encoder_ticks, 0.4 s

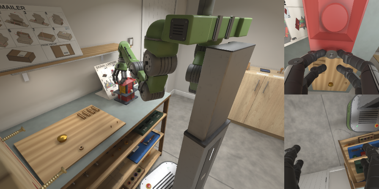R joints 73 -52 85 84 113 156 -50, 164 -464 89, 0 0 -100, 0 100 0, 126, tips 18 -74 147, 18 74 147, -18 74 147, -18 -74 147. L joints -18 18 78 13 89 165 133, 552 112 187, -9 28 -96, -96 -30 0, 23, tips 19 19 147, 18 -20 147, -18 -18 147, -18 19 146. Torso joints 741. Base. Camera -325 650 635, 66 -58 -48, -65 -76 3
2874,1453,3009,2999,3334,3821,1483,126,18,-74,147,18,74,147,-18,74,147,-18,-74,147,1849,2257,2935,2196,3061,3923,3563,23,19,19,147,18,-20,147,-18,-18,147,-18,19,146,741,0,0,2048

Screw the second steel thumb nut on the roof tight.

2874,1453,3010,2999,3334,3822,1483,126,18,-74,147,18,74,147,-18,74,147,-18,-74,147,1841,2215,2951,2241,3097,3863,3480,5,18,7,142,18,-3,141,-18,-3,141,-18,4,141,741,0,0,2048
